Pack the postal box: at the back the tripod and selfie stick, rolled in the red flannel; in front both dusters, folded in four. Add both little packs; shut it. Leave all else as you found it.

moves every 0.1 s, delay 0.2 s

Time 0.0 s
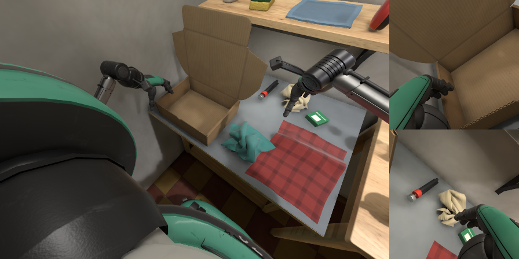C556 R579601340500600500560500580096t515488623i521606624m504606625r487607622l472604602e597555241 L458610362500600499440500420096t515512623i521394624m504394625r487393622l472396602e409586272 E537550

hold
E490494
E465479
E432460
E402443
E388435
E393438
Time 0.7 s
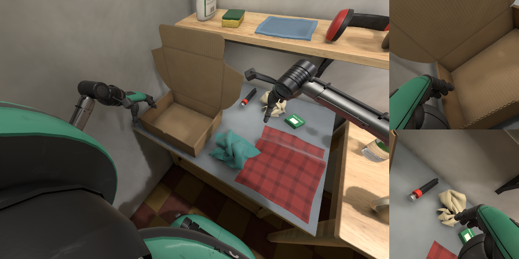C551 R559602350500600500545500589096t515488623i521606624m504606625r487607622l472604602e594557255 L437611352500600499454500411096t515512623i521394624m504394625r487393622l472396602e403588254 E527544

E418452
hold
hold
hold
hold
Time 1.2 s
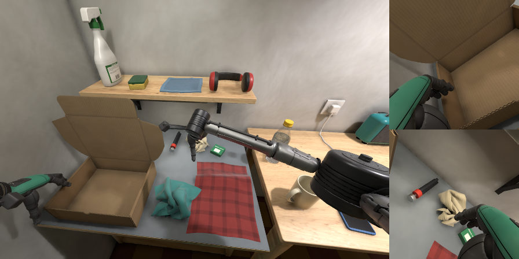C537 R499608360500600500502500600096t515488623i521606624m504606625r487607622l472604602e573562290 L389616308500600500498500400096t515512623i521394624m504394625r487393622l472396602e402593206 E501529

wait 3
E500505
E500527
E500557
E500584
E500594
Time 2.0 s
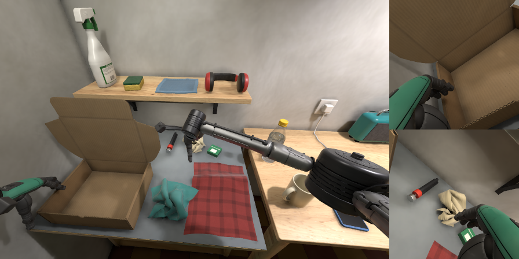C538 R498607360500600500500500600096t515488623i521606624m504606625r487607622l472604602e572561291 L388616306500600500499500400096t515512623i521394624m504394625r487393622l472396602e402593205 E500530

E500580
E500550
hold
hold
hold
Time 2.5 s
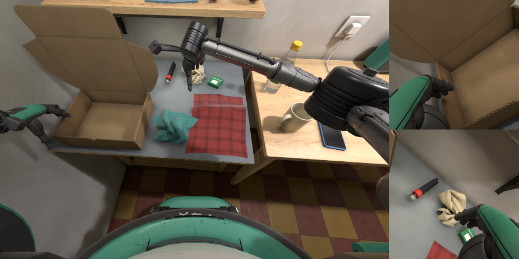C562 R498599365500600500500500600096t515488623i521606624m504606625r487607622l472604602e572553296 L388608312500600500499500400096t515512623i521394624m504394625r487393622l472396602e402584210 E500553

hold
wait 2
R498502503502494497500t500504501i500497501m500496500r500496500l500497502
R495504505505488494500t500509501i500491501m500491500r500491500l500493504
R494505506506486493500t500511501i500489501m500488500r500488500l500491504
R495504506506486494500t500512500i500488500m500488500r500488500l501491504
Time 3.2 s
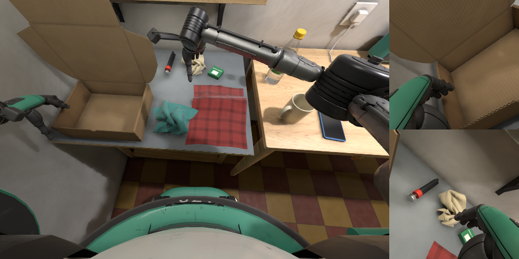C563 R498599366502600501497499600096t515489623i521605624m504606625r487606622l472604603e572552297 L388607312500600500499500400096t515512623i521394624m504394625r487393622l472396602e402584210 E500555

R495505506505485494500t500504501i500499500m500499500r500495500l501496502
R495505507505485493500t500515501i500493501m500496500r500495500l500497502
R495505507506486493500t500503500i500497500m500497500
R495504506506486494500t500512500i500493500r500498500l500498501
R495505506506486494500t501520498i500490500m500494500
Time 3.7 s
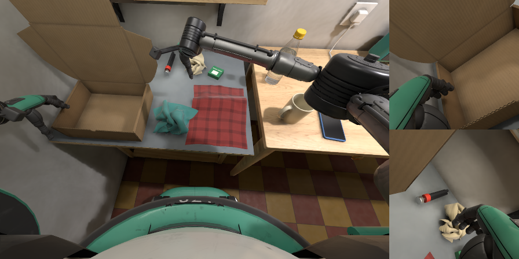C563 R495602370513598513470491595076t515503625i521593626m504594625r488592622l472594608e571552297 L388607312500600500499500400096t515512623i521394624m504394625r487393622l472396602e402584210 E500555

R495505506506486493500t500498500i500501500m500499500
R495505506506485493500t500490499e499495502
R495505506505485494500i500506499
R496505506505486494500
R495505506506486494500
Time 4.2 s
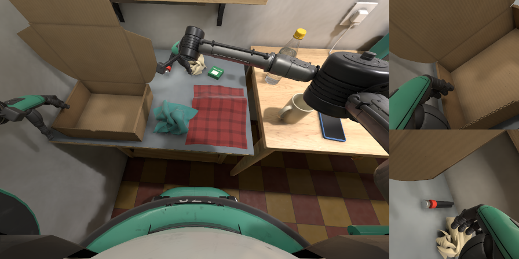C563 R492604374520594528444487582061t515512625i521587626m504589625r488590622l472592608e570551298 L388607312500600500499500400096t515512623i521394624m504394625r487393622l472396602e402584210 E500555

R496505506506486494500
R496505506506486494500
R496505506505485493500
R496506506505485493500
R496506506506486494500
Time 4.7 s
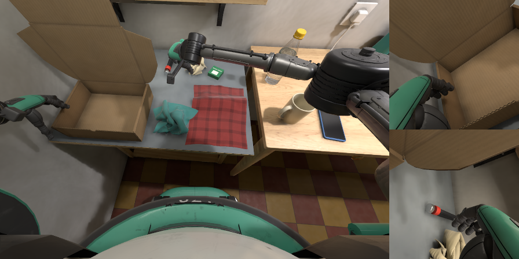C563 R490607378521588543423488563070t515504624i521589625m504589625r488590622l472592608e569550298 L388607312500600500499500400096t515512623i521394624m504394625r487393622l472396602e402584210 E500555

R496505506506486494500
R496505506505486493500
R496505506505486493500
R496506506505485494500e494491503
R496505506505486494500
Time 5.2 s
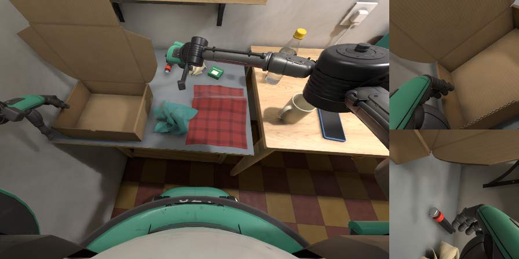C563 R488610382519580557408494539070t515504624i521589625m504589625r488590622l472592608e567548299 L388607312500600500499500400096t515512623i521394624m504394625r487393622l472396602e402584210 E500555

R498502504504492497500
hold
R501500500500500500500
R500499500
hold
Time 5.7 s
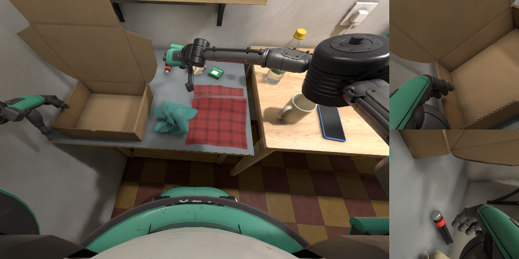C563 R486612385514574566402500521070t515504624i521589625m504589625r488590622l472592608e565546300 L388607312500600500499500400096t515512623i521394624m504394625r487393622l472396602e402584210 E500555

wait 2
L500499500
R500499499 L500498500
Re504502502 Le498505501
R500499500e506504504 Le498508502
R501500500e507506505 Le497511503
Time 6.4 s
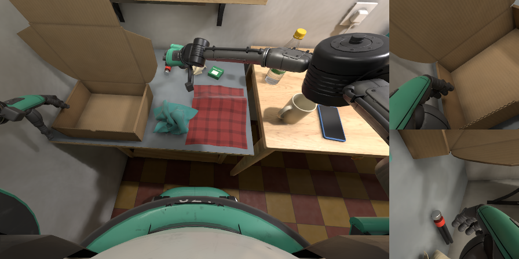C563 R486611385514574565402500521070t515504624i521589625m504589625r488590622l472592608e565546300 L388607312500600499499499400096t515512623i521394624m504394625r487393622l472396602e402584210 E500555

Re508506505 Le496511503
R500498500e508508506 Le496513504
Re509509507 L501498499e495515505
Re509511508 Le494516506
Re510512508 Le493517507
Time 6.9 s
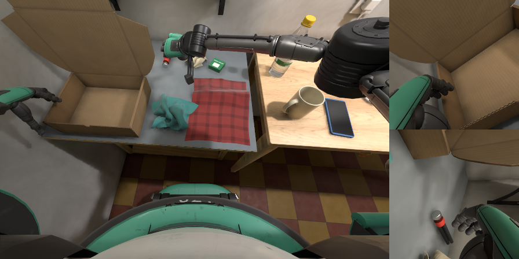C565 R486604382514574565402500522070t515504624i521589625m504589625r488590622l472592608e568541299 L388599309500600500499500400096t515512623i521394624m504394625r487393622l472396602e400582209 E500555

Re510512508 Le493518509
Re509513508 Le493518510
Re508513508 Le493518510
Re508513508 Le493517510
Re507513508 Le492517510
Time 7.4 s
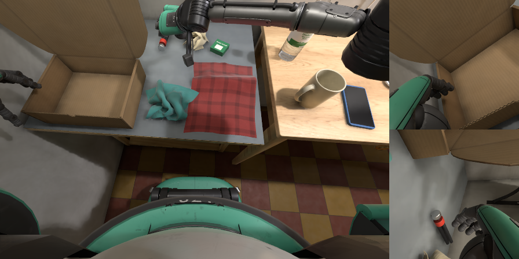C569 R486590376514574565402500522070t515504624i521589625m504589625r488590622l472592608e574534297 L388585303500600500499500400096t515512623i521394624m504394625r487393622l472396602e397577207 E500555

Re507514508 Le492517511
Re506515508 Le492518512
Re506515508 Le492517512
Re505514508 Le492516512
R500500500e504511507 L500500500e493513510
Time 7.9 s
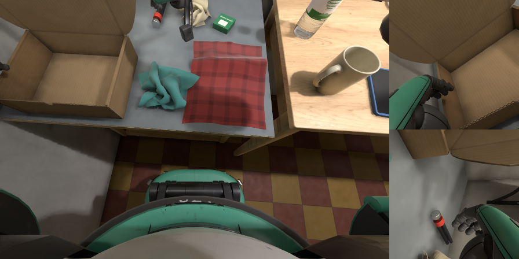C573 R486574369514574565402500521070t515504624i521589625m504589625r488590622l472592608e577527295 L388570296500600500499500400096t515512623i521394624m504394625r487393622l472396602e393572206 E500555

Re503509505 Le494510508
R500500500e502508504 Le496507506
Re501506503 L500501500e497506504
Le498504502
hold
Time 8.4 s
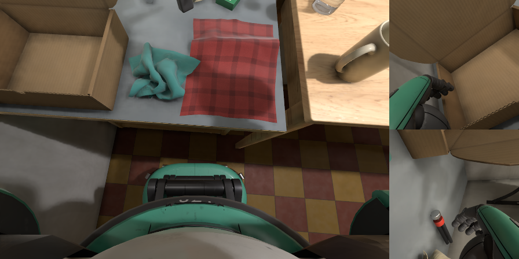C576 R486563364514574565402500522070t515504624i521589625m504589625r488590622l472592608e580521293 L388559291500600500499500400096t515512623i521394624m504394625r487393622l472396602e390566206 E500555

hold
R499502501t500502500i500499500m500499500
R493507509500499500500r500495500l500495501
R486512518500498500500t500511500i500495500m500498500
R482514522500498500500t500503500i500497500m500498500r500499500l500498500 L500501500
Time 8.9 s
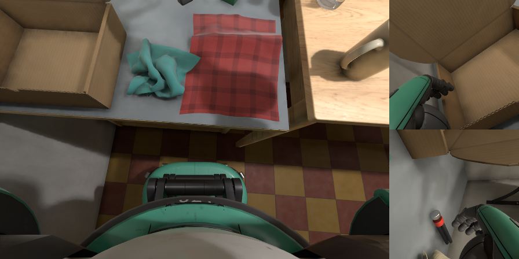C577 R486561363514574565402500522069t515505624i521589625m504589625r488590622l472592608e579520293 L388557290500600500499500400096t515512623i521394624m504394625r487393622l472396602e389566206 E500555

R482513521500498500500t500506500i500496500m500498500r500498500l500499500
R483513521500498500500t500498500i500499500m500497500r500499500
R483513521500498500500l500499500
R483513522501498500500
R484512520501498500500
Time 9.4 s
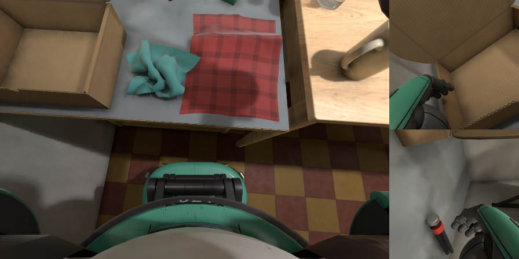C577 R477568374513575565402500518059t515511624i521584625m504586625r488585622l472587609e567524295 L388557290500600499499499400096t515512623i521394624m504394625r487393622l472396602e389566206 E500555

R489508512
hold
hold
R501500500
hold
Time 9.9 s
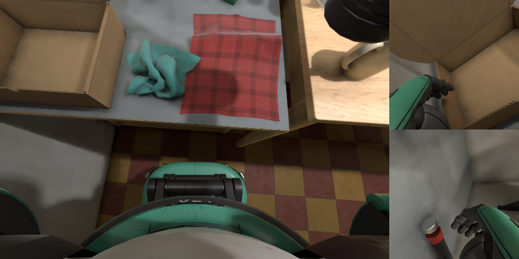C577 R471572382511574566401501516060t515510624i521584625m504585625r488585622l472586609e555527296 L388557290500600499499499400096t515512623i521394624m504394625r487393622l472396602e389566206 E500555

R500503502
R500504503
R499505503500500501500
R499504503
R499504503
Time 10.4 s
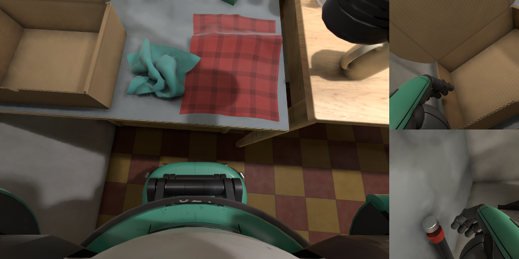C577 R471573382511574566401501516060t515510624i521584625m504585625r488585622l472586609e555528296 L388557290500600499499499400096t515512623i521394624m504394625r487393622l472396602e389566206 E500555

R500504503
R500505503
R500505503
R500505502
R500505502
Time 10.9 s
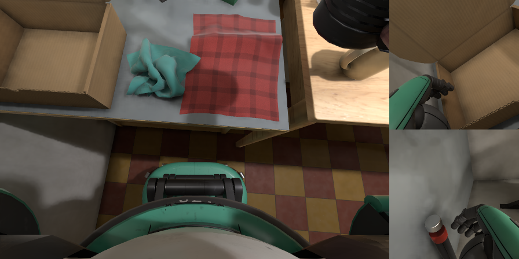C577 R471576384510574566401500516060t515510624i521584625m504585625r488585622l472586609e553530296 L388557290500600499499499400096t515512623i521394624m504394625r487393622l472396602e389566206 E500555

R499505502
R499505502
R500505501
R500505500
R501505500
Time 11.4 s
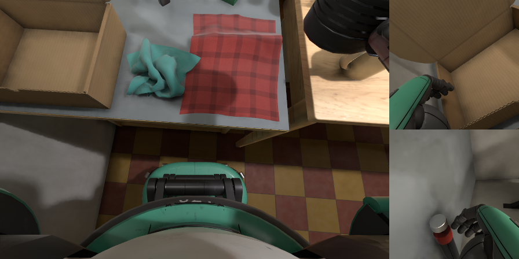C577 R470579385510574566401500516060t515510624i521584625m504585625r488585622l472586609e551532295 L388557290500600499499499400096t515512623i521394624m504394625r487393622l472396602e389566206 E500555

R501505500
R500504500
R500503500
R500499500
hold
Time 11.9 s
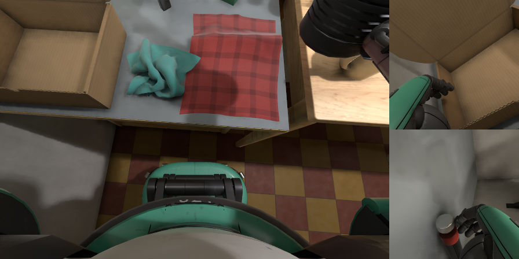C577 R470581386510574566401500516060t515510624i521584625m504585625r488585622l472586609e550533295 L388557290500600499499499400096t515512623i521394624m504394625r487393622l472396602e389566206 E500555

R500499500
hold
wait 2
Rt500504500i500496500m500496500r500496500l500496500
Rt500505500i500495500m500495500r500495500l500495500
Rt500505500i500495500m500495500r500495500l500495500
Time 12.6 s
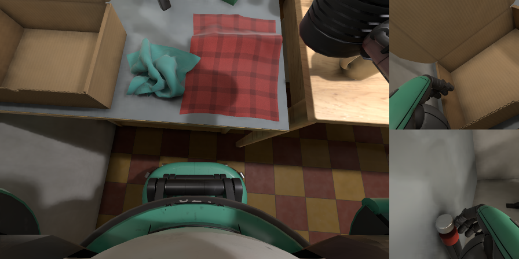C577 R470581386510574566401500516060t515510624i521584625m504585625r488585622l472586609e551533295 L388557290500600499499499400096t515512623i521394624m504394625r487393622l472396602e389566206 E500555

Rt500504500i500495500m500495500r500495500l500495500
Rt500504500i500495500m500495500r500495500l500495500
Rt500504500i500495500m500495500r500495500l500495500
Rt500504500i500495500m500495500r500495500l500495500
Rt500504500i500496500m500495500r500495500l500495500
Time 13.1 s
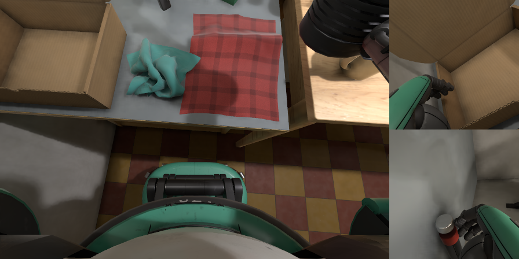C577 R470581386510574566401500516045t515516624i521576625m504577625r488577622l472577609e551533295 L388557290500600499499499400096t515512623i521394624m504394625r487393622l472396602e389566206 E500555

Rt500504500i500496500m500495500r500495500l500495500
Rt500504500i500496500m500495500r500495500l500495500
Rt500504500i500496500m500495500r500495500l500495500
Rt500504500i500496500m500495500r500495500l500495500
Rt500504500i500495500m500494500r500495500l500495500
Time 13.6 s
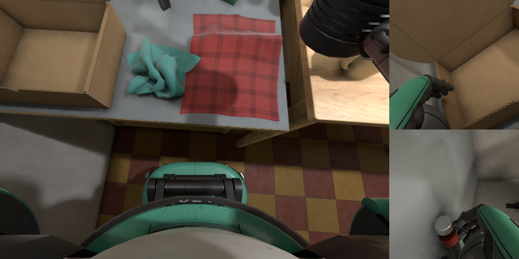C577 R470581386510574566401500516033t515522624i521570625m504569626r488569622l472570609e551533295 L388557290500600499499499400096t515512623i521394624m504394625r487393622l472396602e389566206 E500555

Rt500504500i500495500m500497500r500495500l500495500
Rt500499500i500495500m500500499r500495500l500495500
Rt500502500i500499500m500498499r500496500l500497500
Rt500511498i500496499m500495499
Rt501518496i500493498m500494499
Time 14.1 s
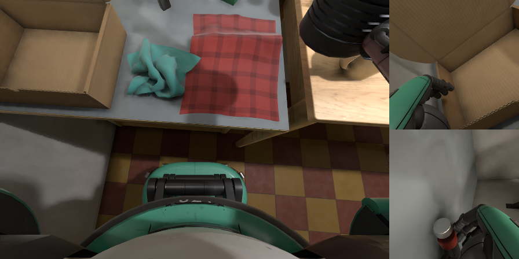C577 R470581386510574566401500516028t515523625i521566626m504566626r488562622l472562609e551533295 L388557290500600499499499400096t515512623i521394624m504394625r487393622l472396602e389566206 E500555

hold
Rt501516496i500491498m500492498r500498500l501499500
Rt501516496i500490497m500492497
hold
Rt501517495
R501498499t501518495
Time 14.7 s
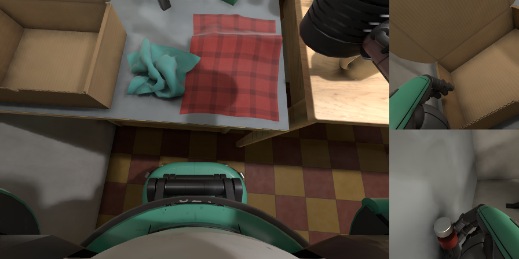C577 R470581386510574566401500516025t515526624i521566626m504566626r488559622l473561609e551533295 L388557290500600499499499400096t515512623i521394624m504394625r487393622l472396602e389566206 E500555

R502493497i500490497
R502487495t501519495m501492497
R502484494
R502484493t501520494i499489497
R503484494t501522493i499488496m500491497
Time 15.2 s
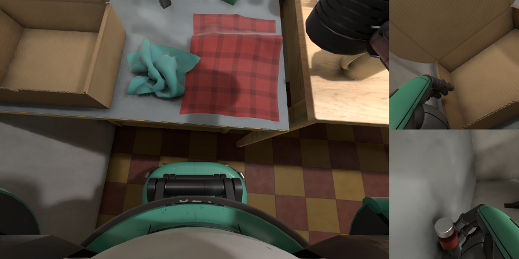C577 R471578384511574566401500516024t516526624i521565625m504565626r488558622l473561609e553532295 L388557290500600499499499400096t515512623i521394624m504394625r487393622l472396602e389566205 E500555

R502486494
R502492497
hold
hold
hold
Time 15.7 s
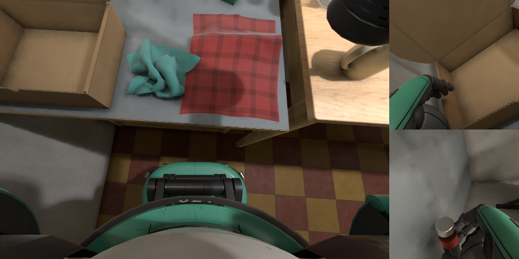C577 R472572382511574566401500516024t516526624i521565625m504566626r488558622l473561609e557528296 L388557290500600499499499400096t515512623i521394624m504394625r487393622l472396602e389566206 E500555

hold
hold
R500498499
hold
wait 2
R505493492500501500500
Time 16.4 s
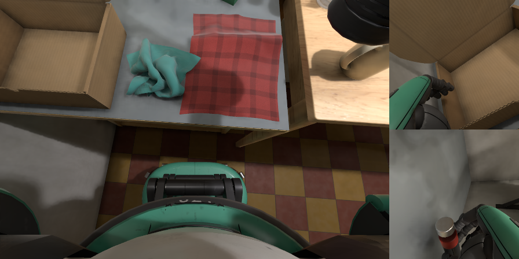C577 R472571382510574566401500516024t516527624i521566625m504566626r488558622l473561609e557528296 L388557290500600499499499400096t515512623i521394624m504394625r487393622l472396602e389566206 E500555

R511487484500502500500
R514484481500502500500
R514485481499502500500e523489498
R513485481e522488497
R513485481500502499500
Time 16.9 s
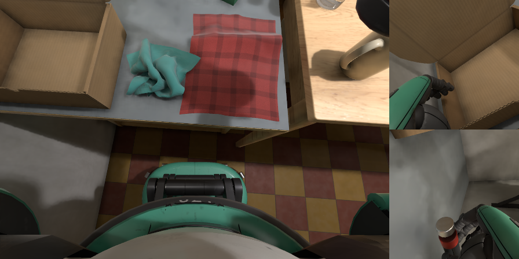C577 R476567375512574566402499518024t516527624i521566625m504566626r488558622l473561609e564526296 L388557290500600499499499400096t515512623i521394624m504394625r487393622l472396602e389566206 E500555

R514484481500502499500
R513485482
R508491489500501500500
R503497496
hold
